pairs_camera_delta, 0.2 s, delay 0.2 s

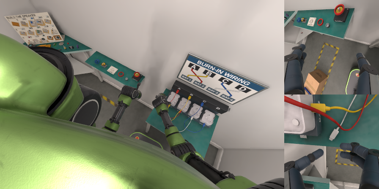R 155 74 1007, 4 35 94, -42 86 -30, 37, tips 0 -27 129, 12 27 130, -12 26 130. L -81 -27 915, -28 -19 94, 85 41 34, 126, tips 0 75 145, 12 -74 147, -12 -74 147. Base. Camera 998, 0 -42 -91

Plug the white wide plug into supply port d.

R: position x=+18 y=+15 z=+6 rotation rx=-2.2 ry=-0.1 rz=-2.0 thumb thumb_x=+0 thumb_y=+0 thumb_z=+0 index index_x=+0 index_y=+0 index_z=+0 middle middle_x=+0 middle_y=+0 middle_z=+0 | L: position x=+0 y=+0 z=-1 rotation rx=+0.1 ry=+0.0 rz=+0.0 index index_x=+0 index_y=+0 index_z=+0 middle middle_x=+0 middle_y=+0 middle_z=+0 | base forward=+0 left=+0 turn_left=+0.0
